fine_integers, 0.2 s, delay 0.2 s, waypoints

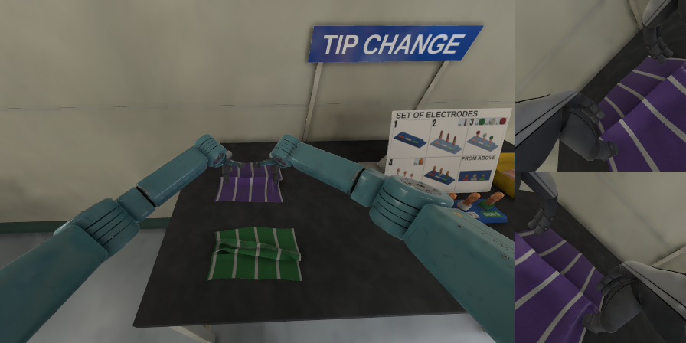R 668 -67 42, 1 0 -100, 100 -1 1, 50, tips 15 14 125, 21 79 126, 4 79 125. L 669 112 42, 2 0 -100, -100 1 -2, 50, tips 15 -14 125, 21 -79 126, 4 -80 125. Base. Head 0 43. Camera 155 0 536, 73 0 -68, 0 -100 0
66758,-6731,4243,22278,22019,170,5011,1515,1390,12455,2097,7902,12581,425,7900,12542,66934,11230,4247,-22012,22229,-186,4967,1537,-1439,12487,2124,-7850,12576,441,-7962,12521,0,0,0,-15,7505

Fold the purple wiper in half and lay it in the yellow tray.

67273,-6885,4127,22273,22023,168,4987,1529,1396,12458,2093,7911,12578,431,7887,12555,67485,11339,4138,-21938,22164,-341,4905,1556,-1428,12489,2120,-7874,12577,446,-7971,12516,-14,-3,0,-12,7505
